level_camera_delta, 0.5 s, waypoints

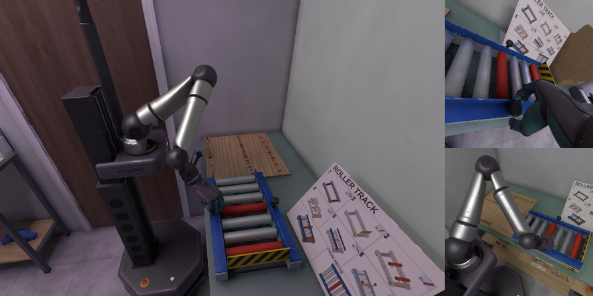R -62 635 563, -2 100 -1, 92 1 -38, 38, tips 15 20 124, 24 73 125, 7 73 125, -9 40 63, -21 39 58. Base. Camera 745, -2 55 84, 100 3 0

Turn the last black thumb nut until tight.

R501501500502357499499t500501500i500500500m500500500r499500503l500500501 B500500500
